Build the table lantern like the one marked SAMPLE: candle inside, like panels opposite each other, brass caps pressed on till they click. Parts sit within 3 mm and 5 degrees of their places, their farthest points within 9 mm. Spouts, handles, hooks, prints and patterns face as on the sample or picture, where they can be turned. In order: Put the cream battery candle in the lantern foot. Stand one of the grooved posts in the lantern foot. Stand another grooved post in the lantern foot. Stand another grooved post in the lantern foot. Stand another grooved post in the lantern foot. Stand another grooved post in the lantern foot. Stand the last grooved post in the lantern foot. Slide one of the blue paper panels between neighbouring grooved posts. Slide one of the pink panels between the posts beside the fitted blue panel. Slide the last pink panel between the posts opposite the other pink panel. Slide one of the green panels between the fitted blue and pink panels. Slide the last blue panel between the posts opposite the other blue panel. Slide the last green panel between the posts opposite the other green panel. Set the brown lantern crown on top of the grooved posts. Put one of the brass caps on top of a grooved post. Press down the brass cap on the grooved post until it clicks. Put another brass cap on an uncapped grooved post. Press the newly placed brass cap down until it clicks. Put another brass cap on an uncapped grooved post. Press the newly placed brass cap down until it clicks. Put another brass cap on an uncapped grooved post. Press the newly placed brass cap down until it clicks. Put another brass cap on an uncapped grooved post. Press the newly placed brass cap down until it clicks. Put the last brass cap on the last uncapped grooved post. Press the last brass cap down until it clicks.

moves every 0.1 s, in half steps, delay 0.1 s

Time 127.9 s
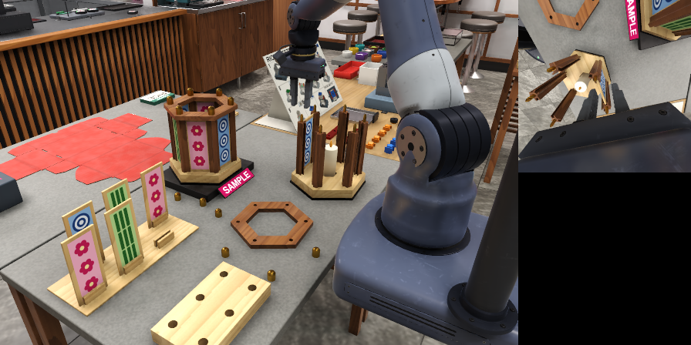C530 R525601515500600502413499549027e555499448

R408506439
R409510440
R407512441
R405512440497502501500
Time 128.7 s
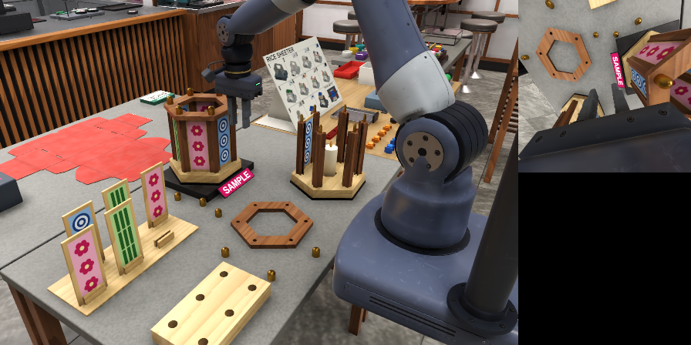C530 R485605489500600501414500551027e537501439

R411512442499502502500
R411512442
R409512440
R409510440
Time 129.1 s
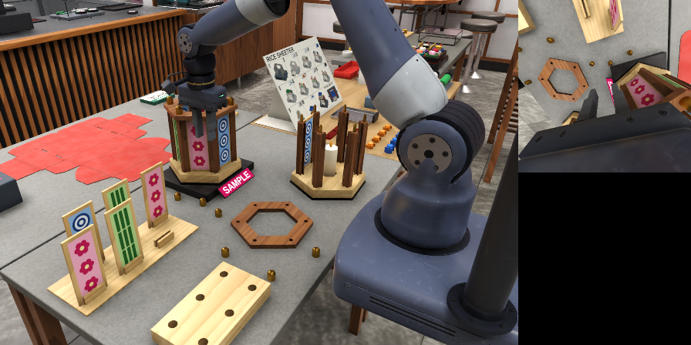C530 R465608476500600501414500551027e526505435

R409510442
R411512442499502502500
R421514449
R437516459
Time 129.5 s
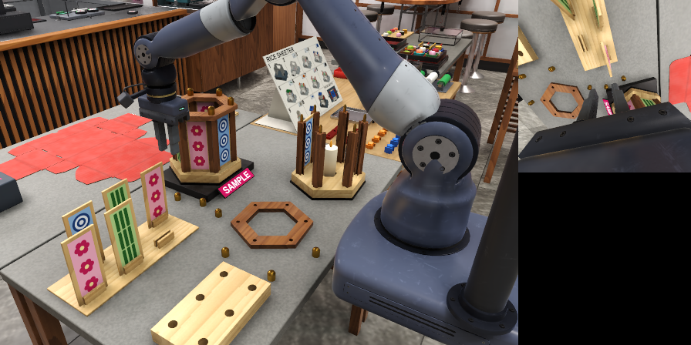C530 R445611463500600501415499552027e514513431

R459516474
R478516485
R491510495
R499506497
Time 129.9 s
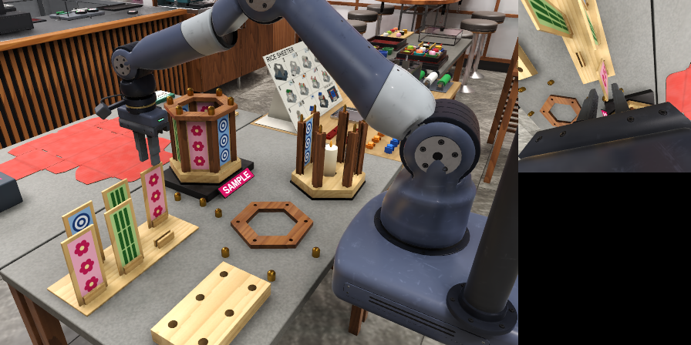C530 R436615458500600500415499552027e508519428

R503502499
hold
R502498501
hold
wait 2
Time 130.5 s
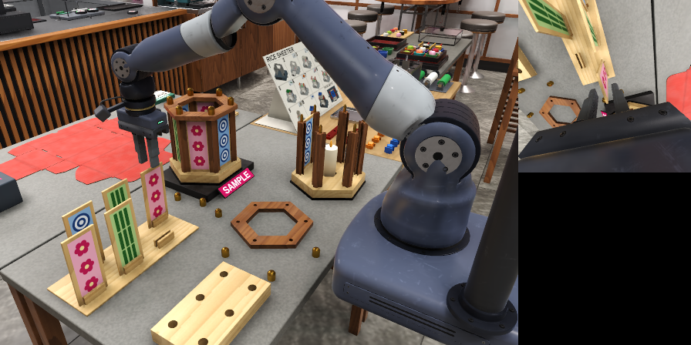C530 R436615458499600500415499552027e507520428

R504498501
hold
R504498501
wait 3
R503510499
R503522499
